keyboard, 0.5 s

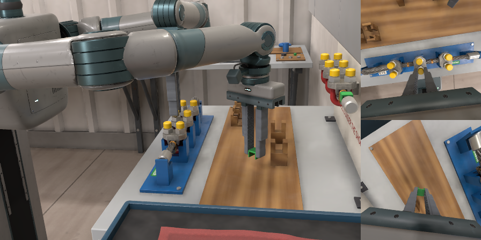R 151 391 889, 0 100 0, -67 0 74, 22. L -35 340 1078, 0 100 0, -21 0 -98, 20. Camera 447, -2 33 95, 100 6 0

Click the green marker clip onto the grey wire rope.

R> x22 L> f4 x20
